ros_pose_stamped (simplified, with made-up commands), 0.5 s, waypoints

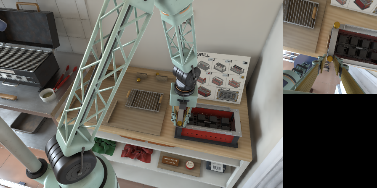R 490 -274 144, 0 0 -100, 26 -97 0, 35. Base. Camera -176 -402 1054, 61 32 -72, 41 -91 -5
pose: {position: {x: 0.4897, y: -0.2739, z: 0.1442}, orientation: {x: 0.991, y: 0.130, z: 0.001, w: 0.001}}
gripper: {position: 0.0347}
base: {forward: 0.0000, left: 0.0000, turn_left: 0.000}

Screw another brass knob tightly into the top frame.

pose: {position: {x: 0.4897, y: -0.2739, z: 0.1442}, orientation: {x: 0.992, y: 0.128, z: 0.000, w: 0.000}}
gripper: {position: 0.0207}
